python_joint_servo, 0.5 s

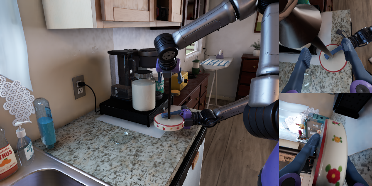R joints 76 -20 -116 49 -101 -25 -77, 495 346 76, 21 98 0, 0 0 -100, 26. L joints 156 -19 134 121 84 70 67, 472 337 282, 61 -36 -71, -50 -87 0, 70. Torso joints 269. Camera -247 649 496, 91 -23 -34, -25 -97 -2
right.servo_j([1.322, -0.351, -2.026, 0.863, -1.766, -0.442, -1.346])
right.gripper.move(0.026)
left.servo_j([2.719, -0.326, 2.332, 2.105, 1.471, 1.217, 1.177])
left.gripper.move(0.070)
torso.move(0.269)

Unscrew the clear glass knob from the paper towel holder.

right.servo_j([1.325, -0.348, -2.023, 0.869, -1.763, -0.438, -1.347])
right.gripper.move(0.000)
left.servo_j([2.790, -0.384, 2.248, 1.823, 1.189, 1.393, 1.502])
